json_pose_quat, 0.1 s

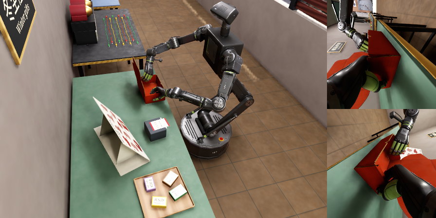R 576 -119 45, 49 2 -87, -8 100 -2, 8, tips 15 35 123, 21 57 124, 4 57 123, -13 56 121, -27 57 109. L 560 108 37, 75 -11 -65, 4 99 -12, 15, tips 14 -31 124, 21 -60 125, 4 -60 124, -12 -59 122, -27 -60 109. Base. Camera 867 1430 1198, -21 -70 -68, -97 25 3
{"right": {"position": [0.576, -0.119, 0.045], "rotation": [0.255, -0.044, 0.966, 0.001], "gripper": 0.008, "thumb": [0.015, 0.035, 0.123], "index": [0.021, 0.057, 0.124], "middle": [0.004, 0.057, 0.123], "ring": [-0.013, 0.056, 0.121], "little": [-0.027, 0.057, 0.109]}, "left": {"position": [0.560, 0.108, 0.037], "rotation": [0.412, -0.007, 0.909, -0.062], "gripper": 0.015, "thumb": [0.014, -0.031, 0.124], "index": [0.021, -0.060, 0.125], "middle": [0.004, -0.060, 0.124], "ring": [-0.012, -0.059, 0.122], "little": [-0.027, -0.060, 0.109]}, "base": [0.000, 0.000, 0.000]}

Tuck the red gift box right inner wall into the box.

{"right": {"position": [0.575, -0.117, 0.043], "rotation": [0.318, -0.053, 0.946, 0.031], "gripper": 0.000, "thumb": [0.016, 0.040, 0.122], "index": [0.021, 0.058, 0.125], "middle": [0.004, 0.058, 0.123], "ring": [-0.012, 0.055, 0.121]}, "left": {"position": [0.560, 0.108, 0.025], "rotation": [0.425, -0.001, 0.903, -0.058], "gripper": 0.000, "thumb": [0.015, -0.038, 0.122], "middle": [0.004, -0.059, 0.124]}}
